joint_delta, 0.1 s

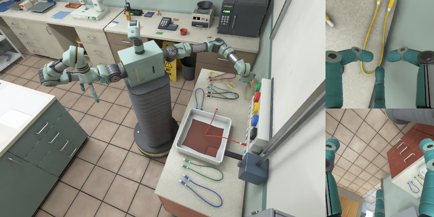R joints 166 69 -111 123 -106 158 118, 218 -344 441, 0 0 -100, 57 82 0, 142, tips 0 -82 147, 71 41 147, -71 41 147. L joints 53 85 -63 84 85 -99 -51, 361 746 110, -3 54 -84, -8 84 54, 26, tips 0 21 133, 18 -10 133, -18 -10 133. Torso joints 435. Base. Camera 1023 -222 1132, -58 19 -79, 41 91 -8

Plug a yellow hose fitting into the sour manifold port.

R499500500500500500500500 L465503486366492574457499t500500500i501499500m500500500 B500500500
